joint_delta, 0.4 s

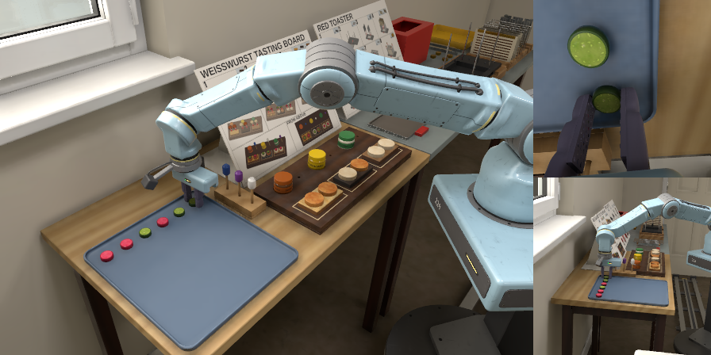R joints 2 71 -20 53 4 69 88, 737 -117 19, 0 0 -100, 79 -62 0, 25. Torso joints 504. Camera 586 703 647, -3 -82 -57, -100 3 0

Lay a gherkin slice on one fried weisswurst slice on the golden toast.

R499493498502497507498499
